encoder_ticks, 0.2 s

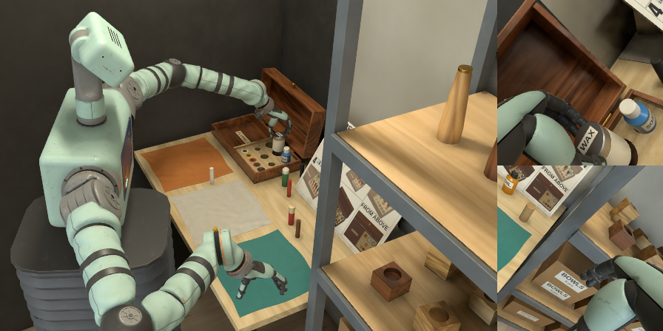R joints 34 81 -44 135 64 -73 81, 400 -258 202, 0 0 -100, 99 17 0, 81, tips 13 -10 103, 18 89 104, 3 90 105. L joints 38 73 -49 66 87 -40 25, 534 554 114, -1 0 -100, -98 -19 1, 35, tips 14 -13 104, 18 -62 105, 3 -60 105. Torso joints 296. Base. Camera 313 -1149 1218, 5 81 -59, 100 -6 0
2438,2971,1551,3589,2772,1213,2974,81,13,-10,103,18,89,104,3,90,105,2476,2884,1496,2797,3038,1593,2327,35,14,-13,104,18,-62,105,3,-60,105,296,0,0,2048

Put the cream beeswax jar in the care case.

2438,2971,1551,3589,2772,1213,2974,81,13,-10,103,18,89,104,3,90,105,2470,2885,1497,2801,3032,1604,2330,21,15,-31,101,17,-50,103,4,-55,104,296,0,0,2048
